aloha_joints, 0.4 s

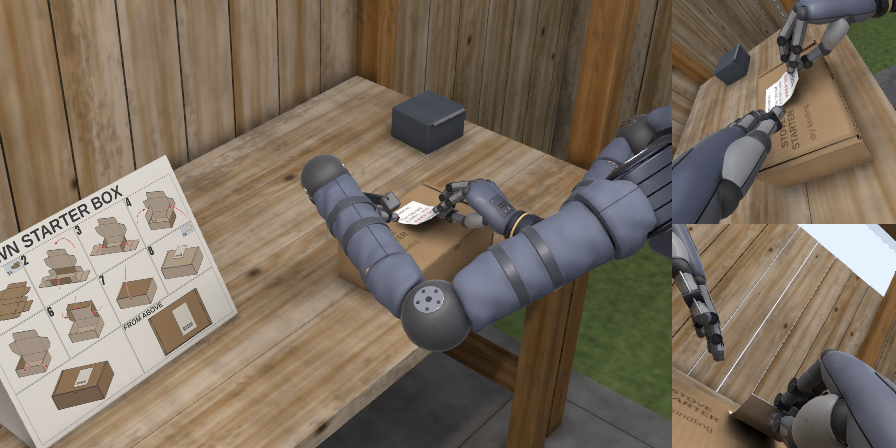R joints 52 1 -105 93 -44 -96 103, 501 131 124, 84 12 -53, 53 2 85, 0, tips 16 42 123, 21 51 126, 3 52 124, -12 43 120, -27 49 109. L joints 38 58 -33 91 93 -76 -51, 519 324 124, -1 2 -100, -37 93 2, 30, tips 56 -104 75, 27 -144 96, 5 -153 101, -18 -145 97, -40 -121 88. Torso joints 734. Base. Camera -476 1336 1180, 59 -57 -58, -69 -72 1
[0.667, 1.009, -0.577, 1.583, 1.616, -1.334, -0.897, 0.31, 0.056, -0.104, 0.075, 0.027, -0.144, 0.096, 0.005, -0.153, 0.101, -0.018, -0.145, 0.097, -0.040, -0.121, 0.088, 0.905, 0.012, -1.833, 1.619, -0.765, -1.670, 1.794, 0.00, 0.016, 0.042, 0.123, 0.021, 0.051, 0.126, 0.003, 0.052, 0.124, -0.012, 0.043, 0.120, -0.027, 0.049, 0.109, 0.734, 0.000, 0.000, 0.000]

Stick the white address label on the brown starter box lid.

[0.668, 1.008, -0.577, 1.583, 1.615, -1.334, -0.897, 0.31, 0.056, -0.103, 0.075, 0.027, -0.144, 0.097, 0.005, -0.153, 0.101, -0.018, -0.145, 0.098, -0.040, -0.123, 0.085, 0.914, 0.037, -1.839, 1.640, -0.766, -1.645, 1.804, 0.00, 0.018, 0.070, 0.109, 0.019, 0.028, 0.115, 0.004, 0.043, 0.119, -0.012, 0.043, 0.120, -0.027, 0.049, 0.109, 0.734, 0.000, 0.000, 0.000]
